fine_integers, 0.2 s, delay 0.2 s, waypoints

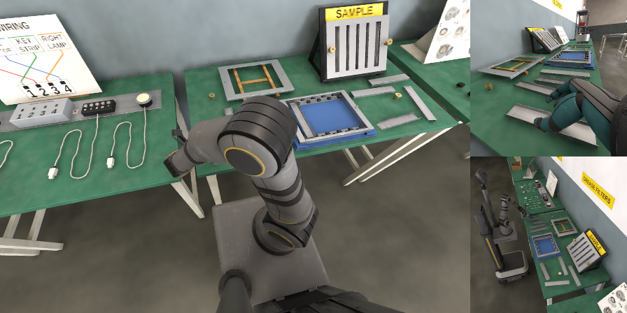R 417 150 53, 75 5 -66, 6 -100 0, 23, tips 13 15 104, 12 64 105, 5 36 62. Base. Camera 5 145 601, 49 -11 -86, -22 -98 0
41725,14966,5265,-28355,-888,-12880,2271,1254,1472,10442,1248,6375,10543,538,3631,6241,0,0,0

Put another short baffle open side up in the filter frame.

42112,14581,3404,-28454,-845,-12763,2989,1254,972,10442,1248,6875,10543,538,3690,6178,-16,48,2
